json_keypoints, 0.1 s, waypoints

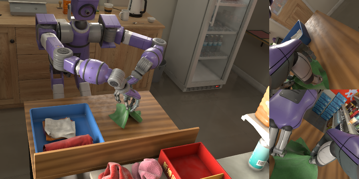R 577 162 89, 0 0 -100, 1 100 0, 0, tips 14 35 125, 19 50 125, 4 50 126, -13 47 122. L 477 167 75, 21 0 -98, 1 100 0, 50, tips 15 -14 125, 21 -79 125, 4 -79 125, -13 -79 122. Base. Camera 1634 -404 927, -75 41 -52, 39 91 16
{"right": {"points": [577.6, 161.1, 208.8, 577.2, 151.7, 88.7, 577.4, 171.7, 88.8], "thumb": [13.7, 35.4, 125.4], "index": [18.8, 50.4, 125.4], "middle": [4.0, 49.9, 126.3], "ring": [-12.8, 46.5, 121.9]}, "left": {"points": [451.5, 167.7, 192.0, 477.4, 202.2, 74.6, 476.8, 132.0, 74.9], "thumb": [15.2, -14.0, 124.5], "index": [20.9, -79.2, 125.2], "middle": [4.1, -79.1, 125.0], "ring": [-12.8, -79.3, 121.9]}, "base": [0.0, 0.0, 0.000]}

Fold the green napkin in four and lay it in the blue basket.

{"right": {"points": [577.3, 161.5, 205.8, 577.4, 151.6, 85.8, 577.6, 171.6, 85.8], "thumb": [17.8, 61.9, 115.4], "index": [19.8, 35.1, 119.3], "middle": [4.7, 41.8, 122.1]}, "left": {"points": [452.8, 167.1, 191.0, 478.7, 199.4, 73.6, 478.1, 133.6, 73.9], "thumb": [15.2, -18.0, 124.5], "index": [20.9, -76.2, 125.2], "middle": [4.1, -77.1, 125.0], "ring": [-12.8, -76.3, 121.9]}, "base": [0.2, -0.6, 0.000]}
